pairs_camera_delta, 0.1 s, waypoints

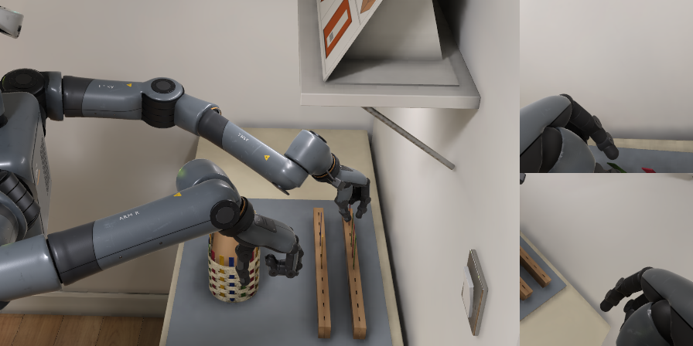R 18 166 1276, 0 84 54, 99 -9 14, 45, tips 17 5 123, 27 88 125, 6 44 74, -13 40 67. L 205 89 1728, 7 85 52, -80 36 -48, 2, tips 17 -33 123, 25 -59 124, 6 -44 74, -13 -40 66. Base. Camera 1134, 0 -84 -54

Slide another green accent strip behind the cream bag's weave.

R: position x=+0 y=-1 z=+0 rotation rx=-0.1 ry=-0.1 rz=+0.3 grip=-1 thumb thumb_x=+0 thumb_y=+0 thumb_z=+0 index index_x=+0 index_y=+0 index_z=+0 middle middle_x=+0 middle_y=+0 middle_z=+0 ring ring_x=+0 ring_y=+0 ring_z=+0 | L: position x=+0 y=+1 z=+0 rotation rx=+0.4 ry=+0.2 rz=-0.2 grip=-2 thumb thumb_x=+0 thumb_y=-2 thumb_z=+0 index index_x=+0 index_y=+3 index_z=+1 middle middle_x=+0 middle_y=+0 middle_z=+1 ring ring_x=+0 ring_y=+0 ring_z=-1 | base forward=+0 left=+0 turn_left=+0.0
